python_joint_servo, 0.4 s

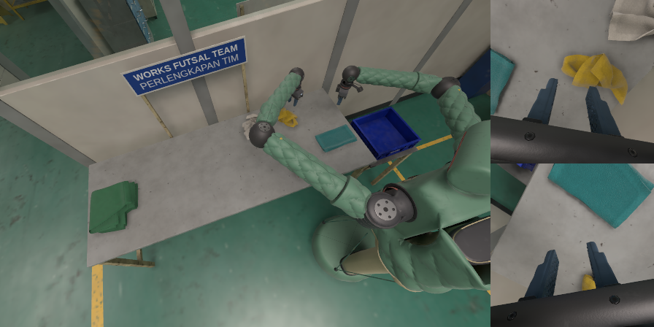R joints 81 34 -79 99 83 -96 13, 800 -89 1071, 0 0 -100, -77 64 0, 38. L joints 101 37 -107 87 99 -80 -22, 890 202 1091, 0 0 -100, 94 35 0, 38. Torso joints 755. Base. Camera 10 714 2160, 47 -7 -88, -31 -95 -9
right.servo_j([1.407, 0.596, -1.384, 1.724, 1.440, -1.679, 0.231])
right.gripper.move(0.038)
left.servo_j([1.771, 0.649, -1.869, 1.514, 1.733, -1.400, -0.387])
left.gripper.move(0.038)
torso.move(0.755)
base.move(0.000, 0.000, 0.000)

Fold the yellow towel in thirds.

right.servo_j([1.408, 0.598, -1.384, 1.730, 1.441, -1.680, 0.234])
left.servo_j([1.773, 0.651, -1.869, 1.520, 1.733, -1.400, -0.384])
base.move(0.038, 0.046, 0.005)
